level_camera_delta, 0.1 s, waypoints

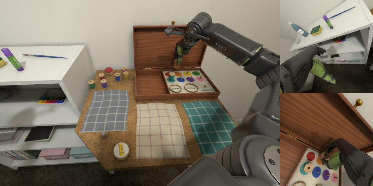R 201 316 586, 0 100 0, 6 0 100, 23, tips 16 28 124, 24 66 125, 7 65 125, -10 43 56, -22 42 51. L -463 242 195, 0 100 0, 52 0 -85, 96, tips 15 12 123, 21 -106 124, 4 -106 125, -13 -107 122, -28 -104 102. Base. Head -31 43. Camera 428, 0 68 73, 100 0 0

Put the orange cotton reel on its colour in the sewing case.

R524518506501507500485t502517495i499491498m500492497r500500500l501499501 L500500500500500500500 B500500500 E503501
